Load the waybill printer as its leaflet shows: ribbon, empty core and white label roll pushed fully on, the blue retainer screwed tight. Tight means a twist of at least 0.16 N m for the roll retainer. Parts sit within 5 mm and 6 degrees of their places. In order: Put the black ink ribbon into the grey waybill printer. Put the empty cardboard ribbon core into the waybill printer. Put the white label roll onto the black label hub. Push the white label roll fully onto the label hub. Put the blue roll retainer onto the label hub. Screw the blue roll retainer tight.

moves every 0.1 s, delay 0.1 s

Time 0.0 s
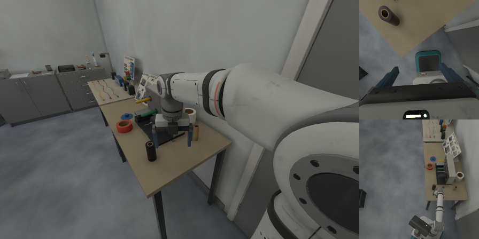C532 R493591344501600499600500507110e532520262 E495532

hold
R496502505
R489506513500500500495
R480512524
R472517534500499500481
R468520539
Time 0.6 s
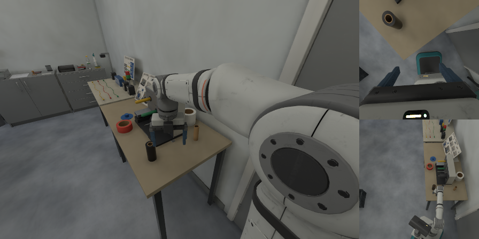C532 R487595351501600499600499507101e529520267 E495532

R466521541500499500482
R466521541500499500500
R466521541
R466523541501499501500
R466525539
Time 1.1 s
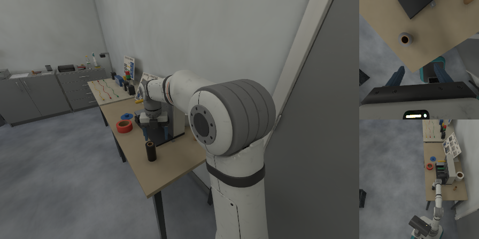C532 R471605372501600498600499509078e516526290 E495532

R470529535501499501500
R474533531501499501500
R483533521
R491529511
R497519503
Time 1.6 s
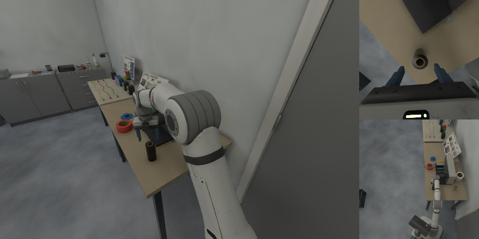C532 R459621386500600499599500510078e504537308 E495532

R499508501
hold
R500500500
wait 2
R500501499
R501507498
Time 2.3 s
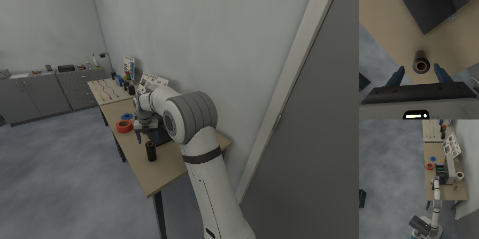C532 R458624387500600500599500510078e503538310 E495532

R502514497
R502520497
R501521499
R500521499
R500518500
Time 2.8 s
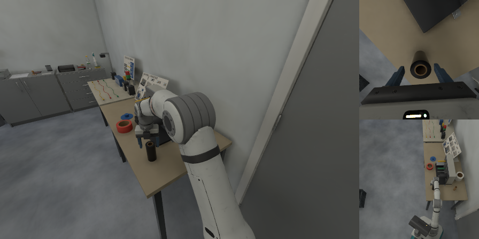C532 R459632386500600500599500510078e502539311 E495532

R500511500
hold
hold
R500499500500500500468
hold
hold
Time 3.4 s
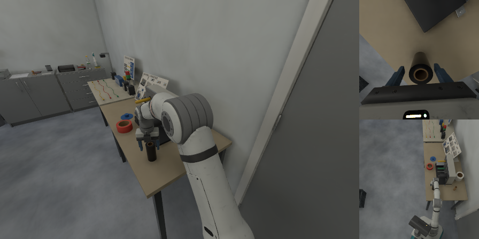C532 R459636386500600500599500510078e501540312 E495532

hold
hold
hold
hold
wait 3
R500499499
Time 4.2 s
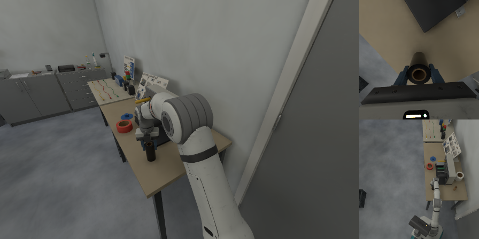C532 R459636386500600500599500510051e501540312 E495532

R500496499e500495500
R500490500e500490500
R500484500e500484500
R500480500e500480500
R500475500e500477499
R500471500e501476498
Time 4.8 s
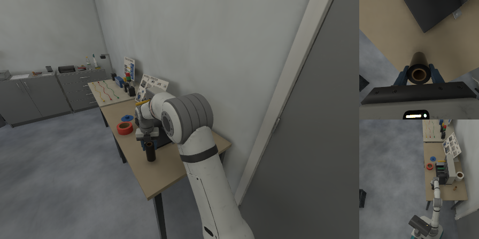C532 R459636386500600500599500510051e502540312 E495532

R500471500e501476498
R500473500e501476499
R500476500e500476500
R500477500e500476500
R500476499e500476500
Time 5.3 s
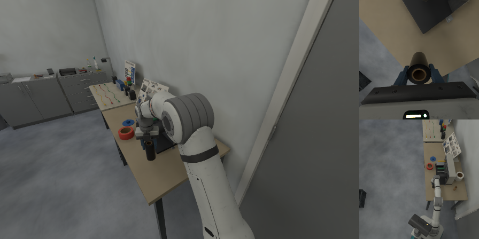C532 R459634386500600500599500510051e502539312 E495532

R500476499e500476499
R500475499e500476499
R500475500e500477500
R500476500e500477500
R500477500e500477500
